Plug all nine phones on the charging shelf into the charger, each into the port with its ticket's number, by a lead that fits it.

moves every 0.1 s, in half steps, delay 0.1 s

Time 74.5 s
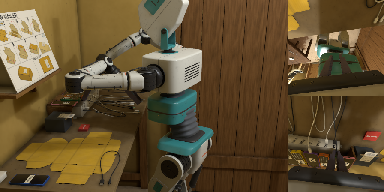C518 R408652699452588506486500401008e502563726 L493641652564576493512500599028e424595587

hold
hold
R488498502501500502500
R478496505500500504500e492514502
R473496505501500506500e494518505
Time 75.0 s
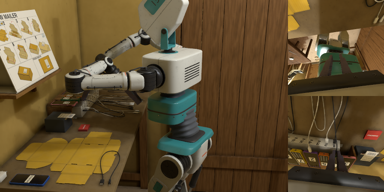C518 R407652699452587507486500401008e501565726 L493641652564577493512500599028e424595587

R473494505502500508500e494518505
R473494505e496510502
hold
L496502500
hold
hold
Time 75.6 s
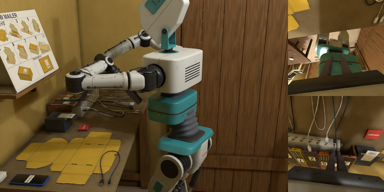C518 R406652699452588507486501401008e501567727 L493641652564577493512500599028e424595586

R471494506
R470494507499500512500
hold
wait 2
R484498504500500504500
R496500500500500500510
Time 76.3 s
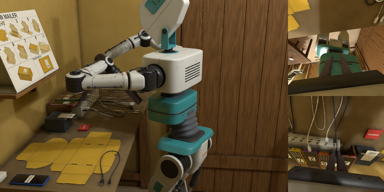C518 R406652699452588507486500401008e501567727 L493641652564577493512500599028e424595586

R499502498500500500500
hold
hold
hold
hold
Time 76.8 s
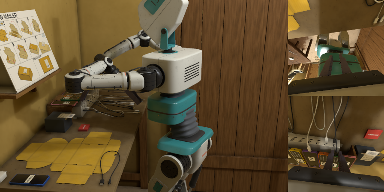C518 R406652699452588507486500401018e501567727 L493641652564576493512500599028e424595586

R503496501
R513476500
R526458498500494500503
R547460500499470498500e539470549
R564474505500446496500e552488579
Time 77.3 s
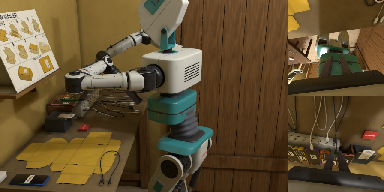C518 R412645699452588502496500400019e506561733 L493641652564576493512500599028e424595586

R567492508500432496500e552516592
R565506509500428496500e546540589
R563510508500426496500e542550577
R564510510500426496500
R565510511503426496500
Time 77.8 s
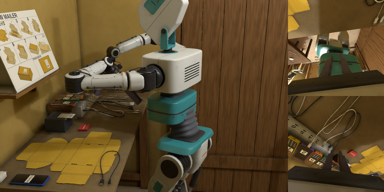C518 R430645701464589473559500420021e519571755 L493641652564576493512500599028e424595586

R567510512503426496500
R567508512504426498500e518538527
R566508515504426498500e514528518
R567508517504426498500e508522511
R567510517504426498500e506518508
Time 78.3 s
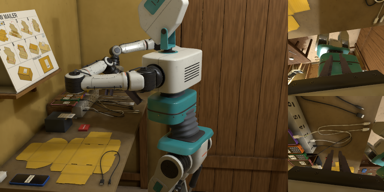C518 R449647705490591459597500477021e524581762 L493641652564576493512500599028e424595586

R567510520504426500500e499514503
R565508520503426501500e498510501
R567508521503426501500
R566510522504426500500
R564512523504428500500
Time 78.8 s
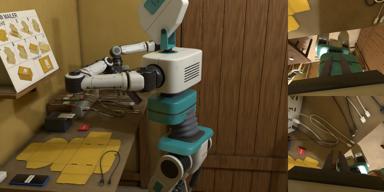C518 R468650711518592466589500546021e525584763 L493641652564576493512500599028e424595586

R561516522503428501500e500500500
R554522521502426504500
R547528521502426504500
R539538518503428501500
R531544516501432502500e487510493
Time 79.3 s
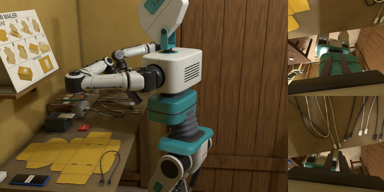C518 R482657716533593487537500593021e524587763 L493641652564576493512500599028e424595586

R520536512501448502500e494506497
R511526508501466502500
R506514503501484502500
R503504501500496500500
hold
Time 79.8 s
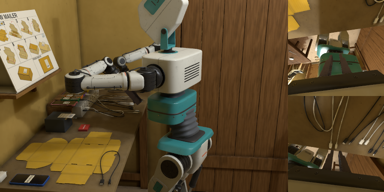C518 R486663718534594497509500600021e523589763 L493641652564576493512500599028e424595586

hold
R498520501
R498540501
R500554500500502500500
R500556500
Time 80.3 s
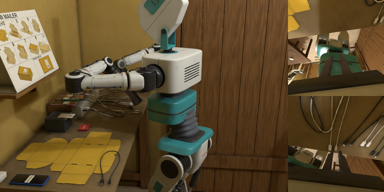C518 R485671718535594497510500599021e522593763 L493641652564576493512500599028e424595586

R500544500
R500530500e497508499
R500516500
hold
hold
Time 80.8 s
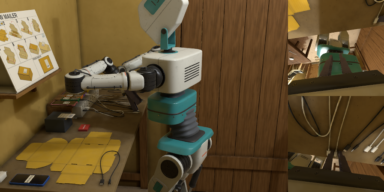C518 R486678718535594497510500599021e522596762 L493641652564576493512500599028e424595586

R500502500500500500479
hold
hold
hold
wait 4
R501480502 L496504522
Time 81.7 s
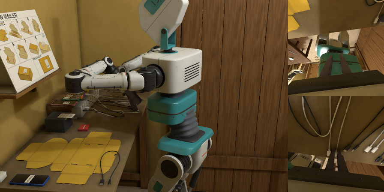C518 R486677718535594497510500599011e522596762 L493641652564576493512500599028e424595586

R499456507500502500500 L494508548
R496442522500506500500 L490512573
R493442539500512500500 L487516588e497502585
R489460565500516500500 L485516596e501498589
R487484583500520500500 L485516598
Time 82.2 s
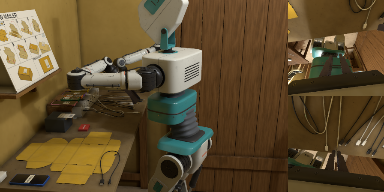C518 R484665727533594494519500598011e527590766 L490645672564576492512500599028e423596606

R484496591500520500500 L485518598
R484498591500518500500e519496510 L485520598
R484500590500518500500 L485524596
R483500585503518501500 L485530593501498502500
R489500566503514501500 L488544585e532516571
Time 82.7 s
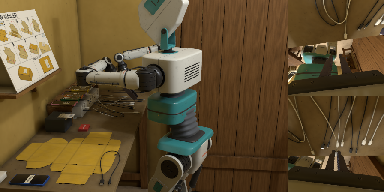C518 R480664752532594487537500593011e532591768 L486651699564576492512501599028e430600630

R494500544502508499500 L489556574e534518566
R495500521502504499500 L492552549
L496542527
L497524511
hold
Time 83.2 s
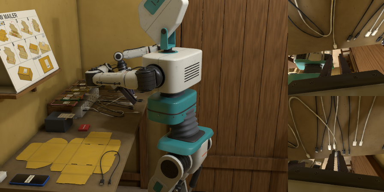C518 R479664758532594486540499591011e532591768 L485662710564576492512500599028e436605641

R500500500
hold
L500502500
L503520501
L506540499
L506552499
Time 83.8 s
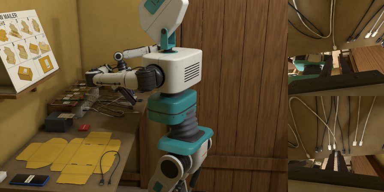C518 R479664758532594486540500591011e532591768 L485666710564577493512500599028e436607641

L504554498
L502544499e504516500
L500530500
L498514501
L500504500
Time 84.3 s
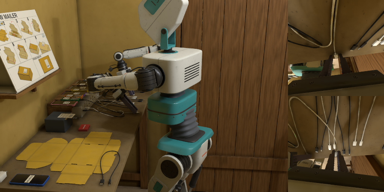C518 R479664758532594486540500591011e532591768 L486677710564576493512500599028e438612641

hold
L500502500500500500472
hold
hold
hold
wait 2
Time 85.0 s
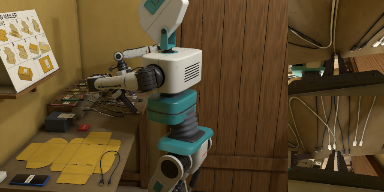C518 R479664758532594486540500591011e532591768 L486677710564576493512500599015e438612641

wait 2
R498490501500510500500 L500476500
R496480500500520500500 L503444496
R494472501498526501500 L509410491e482452482
R493468499500530500500 L516388483e480440479
R491462500500538500500 L519380476e482436478
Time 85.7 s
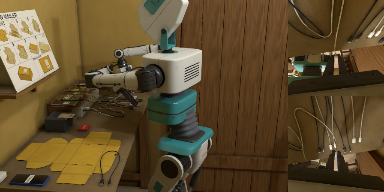C518 R478658758528594480557500582011e533589769 L487659708564577493511499599015e434603638

R488458499500542500500 L520378474499500498500
R489454501500544500500 L517378473499498498500
R489452501500544500500e515476503 L511380474499494498500e490440476
R488454499500544500500 L485392483499476498500e485442458
R487454500500546500500 L453410495499458498500e479452434
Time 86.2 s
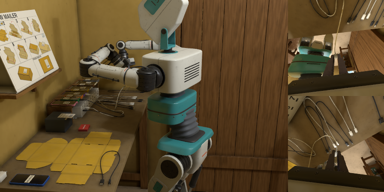C518 R475646758518594471586500551011e537584770 L489626702564577499502500600015e430586630

R485454501500546500500 L423444508499446498500
R488454502500544500500 L405478518499438498500
R488456502500544500500 L404498523499432498500
R486454503500546500500 L408508523500430500500e488492425
R487456505499546498500 L420514524501430502500e493488427
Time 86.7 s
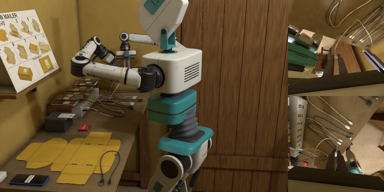C518 R471633759503594466600500510011e542579771 L465619706554576536445501583015e425582609

R485458506500544500500 L429518524501428502500e499482437
R480460508500544500500 L442524523500426500500
R478462509500546500500 L453526522500426500500
R474468511500546500500e507478496 L458528519500426500500
R471474513500544500500 L461528516500428500500
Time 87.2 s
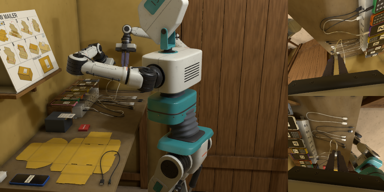C518 R464621761487594468593500462011e545574771 L449627713513576563402500521015e426575596

R467476515500542500500 L462528513500430500500
R465480516500542500500 L462530513500430500500
R464482517501544502500 L461530511500428500500e508484554
R460484519501544502500 L458528511500426500500
R456486520500544500500 L458528511502424499500
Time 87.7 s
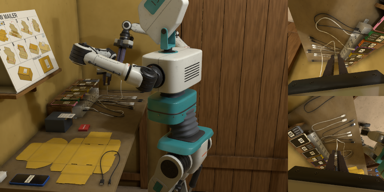C518 R455616766476594475572500431011e543571769 L439634716475576560408500461015e429567608

R456488523500544500500e478482484 L459530508502424499500
R456488523500546500500 L462532504500424500500
R456486523500546500500 L463530503500424500500e536504603
R456488523500546500500 L465532502501424502500e541512600
R457488522503546501500 L467538501501426502500e540530594
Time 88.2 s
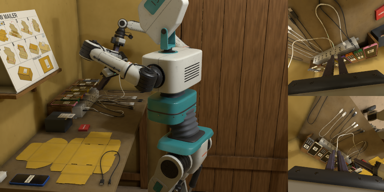C518 R443613772468594487536499407011e535567764 L429643718441576528457500410015e438568634

R457488522503544501500 L470554500500444500500e529544573
R459488521500542500500 L475574500500464500500e517550550
R463492519500538500500 L478584505503482501500e508554532
R468492517501532502500 L479580511e502552521
R475492513501526502500 L479564516e501544515
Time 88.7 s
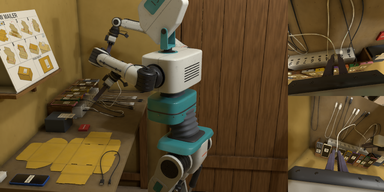C518 R432610778465594500498500400011e526564757 L421662719435575508488500401015e442582648

R482494509500520500500 L480546517e504530512
R490498507500512500500 L486526512e502522508
Le501506502
R500498500
R499498498500500500500
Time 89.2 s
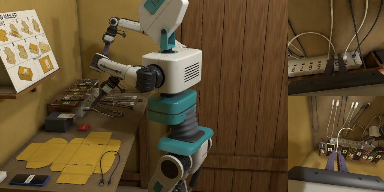C518 R430609779465594504488500401011e522565754 L418669721435575509487500401015e443586650

R499498498 L500500500
hold
hold
hold
L503500501
hold
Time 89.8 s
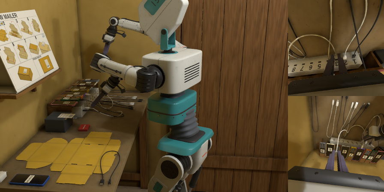C518 R430609779466594504488500401011e522565754 L419669722435575509487500401015e443586650

hold
hold
hold
L490500503
L479500504
L479500504
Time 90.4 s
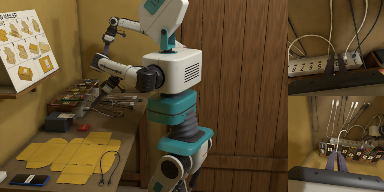C518 R430609779466594504488500401011e522565754 L417669722435576509487500401015e443587650

L482498505
L486498503
L487500500499500503500
L485500501
L482498500500498504500
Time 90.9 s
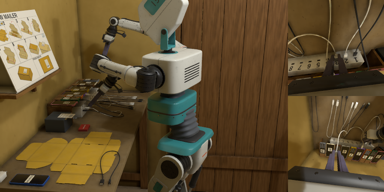C518 R430609779466594504488500401011e522565754 L414669723435575508487500401015e443588650

L482498500
L484498499502500504500
hold
hold
L478498500500498504500
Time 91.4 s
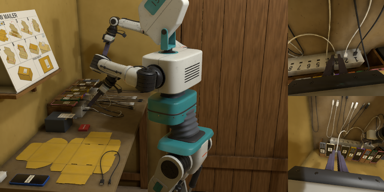C518 R430609779465594504488500401011e522565754 L413669723435575509487500401015e443588650

L466496500501498506500
L462496500
L462494500502500508500
L461494498
hold
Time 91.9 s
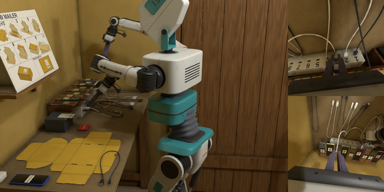C518 R431609779465594504488500401011e522565754 L412669723435575509486500401015e442588649

hold
L479496499500496504500
L496498500500496500510
L500500500
hold
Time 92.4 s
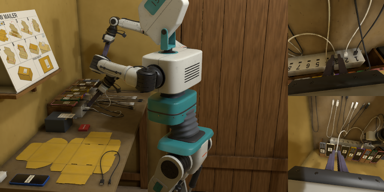C518 R430609779466594504488500401011e522565754 L412669723436576508487500401015e442588649

hold
R503502501500502500500 L502498499
R516510505500512500500 L517482498
R536522508500522500500 L532462497e505468502
R560536512500536500500 L551442494e509452500
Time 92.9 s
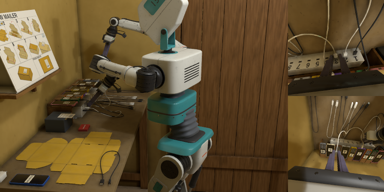C518 R432611780466594507482500402011e528563758 L414666723435575508487500401025e443585649

R577546514499548498500 L562428493
R586552514499552498500 L563422492
R586552514499554498500 L557424493
R589554515499554498500e566494518 L538436496
R591554514499554498500 L517452498
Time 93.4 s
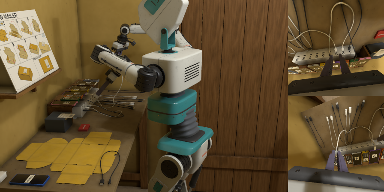C518 R454624784472594521439500421011e550561766 L430646721435575509487500401025e446573648

R590554512497556499500e553518520 L504476500
R588554513499556498500e550528522
R586552514499552498500e545534522 L498500501
R581546512499548498500e541530517 L500500500
R561536509500538500500
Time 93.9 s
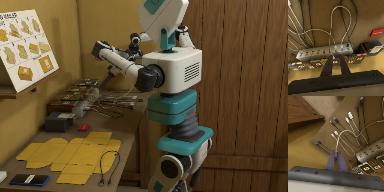C518 R481640787487594532406500465011e564568772 L431641721435575508488500401025e446571648

R539524505500526500500
R520510503499514498500
hold
hold
R499500498
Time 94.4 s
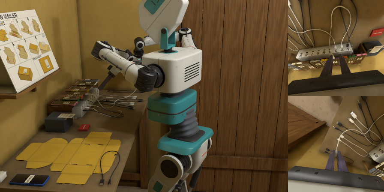C518 R486643788492594533403500477011e566569772 L431641720435575508488500401025e446571648

hold
B499500505
B499500513
B498500523
R497500499 L497500499 B497500533
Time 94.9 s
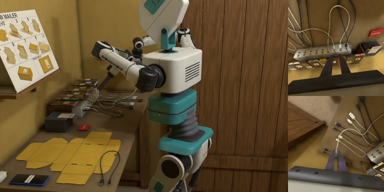C518 R481643785491594533404500473011e561569773 L428641716434575506491500400025e446571644

B497500542
L499500498 B497500550
L499500498 B496500557
R497500499 L499500498 B495500563
R499498498501498502500 B494499568
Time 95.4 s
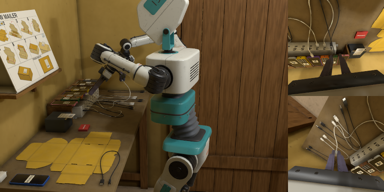C518 R455643769485594530411500454011e536569772 L418641690435575493512500401025e450571623

B494499572
R500500500 B495500576
L500500498 B495500578
B494500579
B494499578
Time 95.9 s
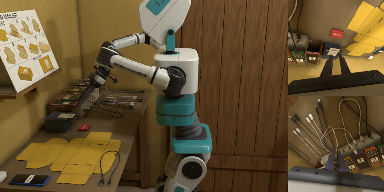C518 R425643735476594524429500430011e501569763 L412642649440575474540500408025e462571595

B494499576
B494500573
B495500570
B495500565
L499500502 B496500559
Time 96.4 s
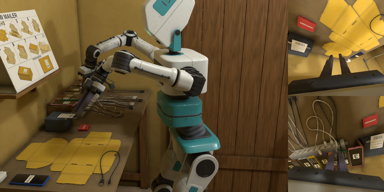C518 R406643697470594517451500413011e472569745 L418641611449575458564500423025e481571572

B496500552
R499500502 B497499544
B497499535
R501500503 B498500526
R501500503 L499500502 B499500517
